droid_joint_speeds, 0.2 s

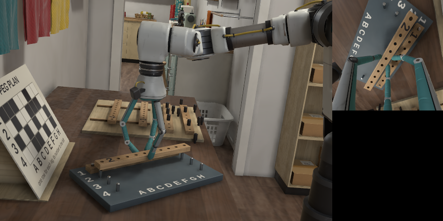R joints 76 19 -81 106 75 -97 135, 526 49 63, 0 0 -100, 64 -77 0, 30, tips 0 -26 199, 16 11 198, -16 10 198. Torso joints 332. Base. Camera 471 1026 453, 1 -96 -27, -100 -3 9

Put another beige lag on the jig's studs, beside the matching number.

[-0.01, 0.00, -0.01, -0.03, -0.02, 0.02, -0.03, 0.91, 0.000, 0.000, 0.000, 0.000, 0.000, 0.000, 0.000, 0.000, 0.000, 0.000, 0.000, 0.000, 0.00]
